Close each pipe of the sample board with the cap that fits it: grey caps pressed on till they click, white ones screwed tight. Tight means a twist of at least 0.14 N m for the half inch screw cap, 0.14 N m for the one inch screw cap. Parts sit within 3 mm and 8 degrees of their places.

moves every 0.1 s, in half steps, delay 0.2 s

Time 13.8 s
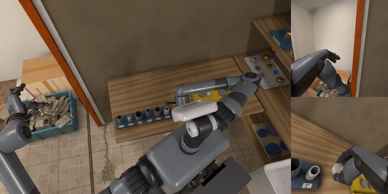C559 R547769396500600500516500599031t517523623i526570625m506571625r486542556e628696384 L385659346513568572580536452096t517513622i529394623m506393625r482393621e423691234

R453502488
R438506486
R437512484e439568524
R449520487e443542525
R468528493t504532489e460516522
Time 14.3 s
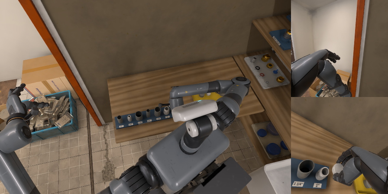C559 R533771393500600500515500599031t517523623i526570625m506571625r486542556e618711388 L385659346513568572580536452096t517513622i529394623m506393625r482393621e423691234

R486530496e478498516
R498530499e488492512
R502524501e493492510
R502518501e495494507
R500516500e495494507
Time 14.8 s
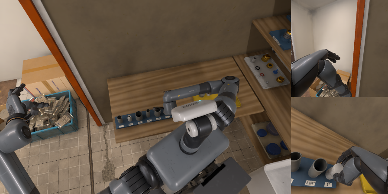C559 R531778392500600500515500599031t517523623i526570625m506571624r486542556e611713392 L385659346513568572580536452096t517513622i529394623m506393625r482393621e423691234

R500514500e494496504
R501512498
hold
Rt504534488
hold
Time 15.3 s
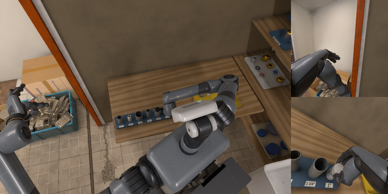C559 R530779393499600501515499599031t517522623i526569624m506570624r486542556e610711393 L385659346513568573580536452096t517513622i529394623m506393625r482393621e423691234

R502510496
R502508495e498496504
R503508493e497490507
R504508495e497488507
R505508498e499488506
R504508500e501494503
R502508501
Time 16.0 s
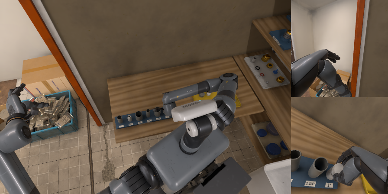C559 R531779393499600501515499599031t517522623i526569625m506570624r486542556e609709395 L385659346513568572580536452096t517513622i529394623m506393625r482393621e423691234

R497502501
hold
R495500498
R493500495
R494500493
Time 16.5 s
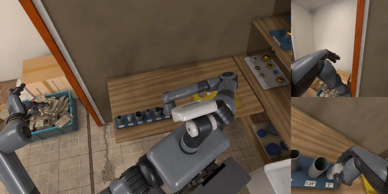C559 R531780393500600500515500599031t517523623i526570625m506571624r486542556e609709395 L385659346513568572580536452096t517513622i529394623m506393625r482393621e423691234

R498500490t506532489e493494506
R501500492e492486509
R501500492e497488507
R501500494
R500500496
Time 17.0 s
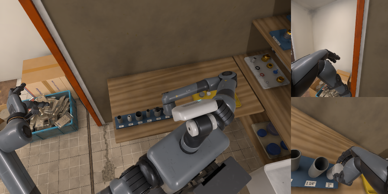C559 R531780393500600501516500599031t517523623i526570625m506571624r486542556e608707397 L385659346513568572580536452096t517513622i529394623m506393625r482393621e423691234

R499502497
hold
hold
hold
R502500496498518499500t505530490i499483495m500484494e481502509
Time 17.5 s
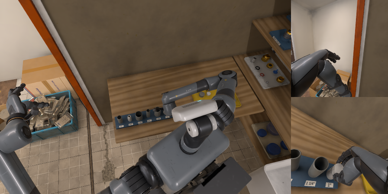C559 R531780393500600500515500599031t517523623i526570625m506571624r486542556e608707397 L385659346513568572580536452096t517513622i529394623m506393625r482393621e423691234

R504500500498544499500t504525493i499486496m500486495e459504519
R504500500498576499500t503521494i499487497m500488496e428502530
R503500497500604500500t502519495i499488497m500489497e413496534 L500500500
R503500497500614500500t501518495i499489497m500490497e415484530
R503500497498616499500t501519495i499488497m500489497e432472525
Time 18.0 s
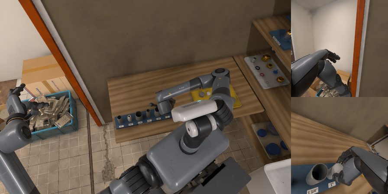C559 R531780393499600500563500577032t519522623i526570625m506571624r486542556e594707402 L385659346513568572580535452096t517513622i529394623m506393625r482393621e423691234

R503500497498616499500t501525493i499485496m500487495e449462521
R502498496498618499500t502530490i499483495m500485494e469458517
R501498498499618502500t502533489i499483495m500484494e498480505
R501498498499616502500
R499498497497616501500i499483495 L502498496
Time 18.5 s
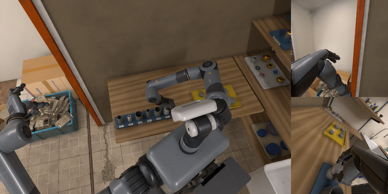C559 R532781393500600501595500469031t518522623i526570624m506570624r486542556e583699407 L385659346513568572580535452096t517513622i529394623m506393625r482393621e423691234

R499498497497616501500t502532490
R499498497499616502500t502530491i499484496m500485495
R499498497499616502500t502528491i499485496m500486495
R498498499499616502500t501526493i499486497m500487496
R500498500499608502500t501523494i499487497m500488496
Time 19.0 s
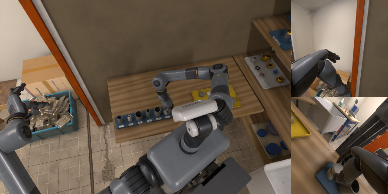C559 R532781393500600499526499403031t518522623i526570625m506570624r486542556e600701402 L385659346514568572580536452096t517513622i529394623m506393625r482393621e423691234

R499498502499566502500t501522494i499488497
R498498504500524500500t501520495i499489497m500489496
Rt502519495
R497500503502498501500t502521495
Rt502523494i499487497m500487496
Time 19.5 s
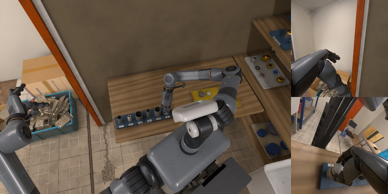C559 R532781392500600499474499403032t517522623i526570625m506571625r486542556e611699398 L385659346513568573580536452096t517513622i529394623m506393625r482393621e423691234

Rt501519496i499490498m500490497
R497498501502496501500t500506499i500497499m500497499
R498498499503492499500t500499500i500501500m500501500
R498498499501482498500t500499500i500501500
R498500499500466500500t500499500i500502500m500502500
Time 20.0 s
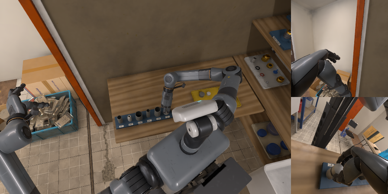C559 R532780392500600500477500403035t518520624i526571625m506572625r486542556e610699398 L385659346513568572580536452096t517513622i529394623m506393625r482393621e423691234

R501502498500436500500t499499500i500502500m500503500
R501502498500406500500t499496500i500505500m500504500r500499502
R500500500501394498500r500499505 L499500502
R500500500501390498500t500498500i500502500r500498507
R500500500501390498500t500501500r500498506
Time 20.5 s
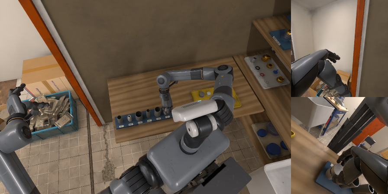C559 R532781392499600499538500408044t517516624i526576625m506576625r487542558e598702403 L385659346513568572580536452096t517513622i529394623m506393625r482393621e423691234

R500498500501388498500r500499505
R502498501503390497500
R500498500503390499500e454470515
R500498500501390498500r500500501e459458515
R500498500502392496500
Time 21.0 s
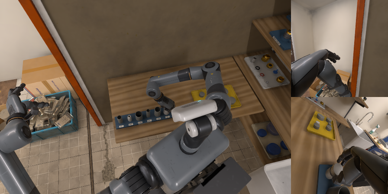C559 R532781392499600500599501484043t517517624i526577625m506576625r487540566e584699407 L385659346513568572580536452096t517513622i529394623m506393625r482393621e423691234

R500500500501392498500 L499500497
R500502500501392498500 L501500498
R499500502502394501500
R499498502502394501500
R500498500501394498500
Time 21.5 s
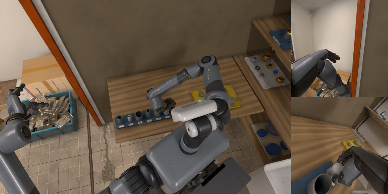C559 R531781393500600499565501576043t517517624i526577625m506576625r487540566e581688409 L385659346513568572580536452096t517513622i529394623m506393625r482393621e423691234

R500500500501394498500e544446493
R500500500500394500500 Le499504502
R501498498502400501500e568444479
R503498497502438501500
R502498501499478502500
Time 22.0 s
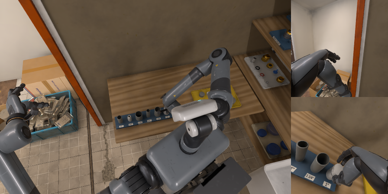C559 R531781392500600500473500596043t517517624i526577625m506576625r487540566e594675406 L385659346514568572580535452096t517513622i529394623m506393625r482393621e423691234

hold
hold
hold
hold
R503500499500504500500t500505500i499494500m500494500
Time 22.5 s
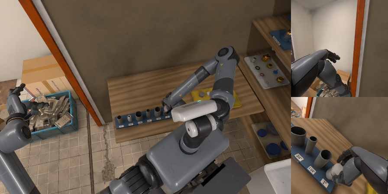C559 R531780392500600500463500593043t517517624i526577625m506576625r487540566e597673405 L385659346513568572580536452096t517513622i529394623m506393625r482393621e423691234

R503500499500508500500
R501500498500518500500t500505500i499494500m500494500
R500500500500532500500t500501499i500498499m500499499
R500500500500560500500t501517496i499491498m500492497r500501499
R501500498500590500500t503533489i499483495m500485494r500500497
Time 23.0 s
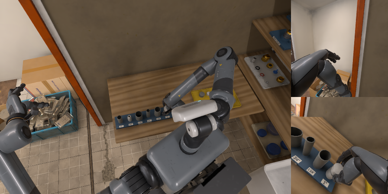C559 R532780392500600500477500597036t517520624i526572625m506572625r487540566e594675406 L385659346513568572580536452096t517513622i529394623m506393625r482393621e423691234

R499500497500606500500t505542483i498478493m500480492e437556514
R499500497498608499500i498478493r500500497
R498500499498606499500i498477493m500479492r500500497
R501500498500606500500t507538485i498478493m500480492r500500497
R501500498500606500500t506534488i498481495m500483494r500500497
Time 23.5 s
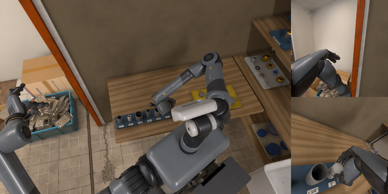C559 R532781393500600500572500569031t515523623i526571625m506571624r487540562e581689409 L385659346513568572580535452096t517513622i529394623m506393625r482393621e423691234

R501500498498606499500t505529491i499483496m500486495r500500497
R501500498499608502500t504525493i499485497m500488496
R503500499499608502500t503522494i499487497m500489497r500501498
R503502499499606502500t502520495i499488497m500491497e529516493
R503502499500606500500t501519495m500492497r500501499
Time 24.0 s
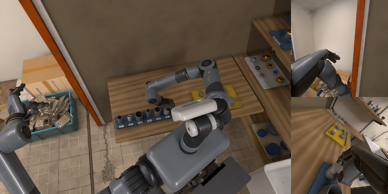C559 R532781392500600500599500486032t518522623i526571625m506570624r487540558e583698407 L385659346513568572580535452096t517513622i529394623m506393625r482393621e423691234

R503500499500606500500r500501499
R503500499499606502500t502526493i499487497m500490497r500502499
R503500499499606502500t503531491i499484496m500488496
R503500499501606503500t504534489i499483495m500486495
R503500499502606501500t504533489
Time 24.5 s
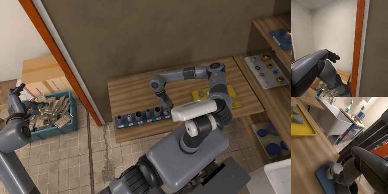C559 R532781393501600500541499409032t517521623i526570625m506569624r486543556e596701404 L385659346513568572580535452096t517513622i529394623m506393625r482393621e423691234

R503500499500598500500t504532490m500487495
R503500499499562502500
Rt505530491i499485496m500488496
Rt505528492i499486497m500489496
R503500499502498501500t505526493i499487497
